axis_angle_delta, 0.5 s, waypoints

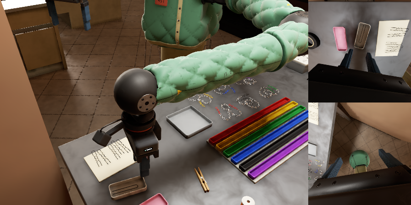R 677 -160 277, 0 0 -100, 0 -100 0, 110. L 964 203 83, 0 0 -100, -74 -68 0, 40. Camera 1320 378 566, -74 -29 -61, -37 93 0

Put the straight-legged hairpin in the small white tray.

right position: 0.0 0.1 -0.1; rotation: -0.45 -0.89 -0.06 0.1
left position: -1.3 1.4 2.9; rotation: -0.77 0.47 -0.43 0.1; gripper: 4.0
